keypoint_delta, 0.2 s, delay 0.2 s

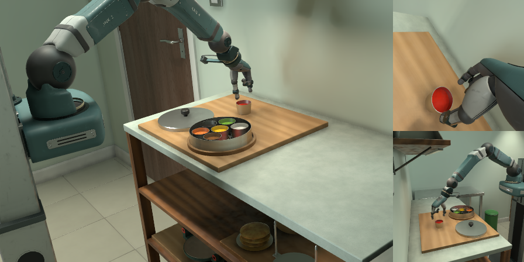R 118 508 1564, 7 100 -6, 63 0 78, 45, tips 15 6 124, 15 89 125, 6 44 74. Camera 606, -4 38 92, 99 10 0

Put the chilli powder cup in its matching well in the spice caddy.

R500515500503500503498500496t500503500i500498500m500500499
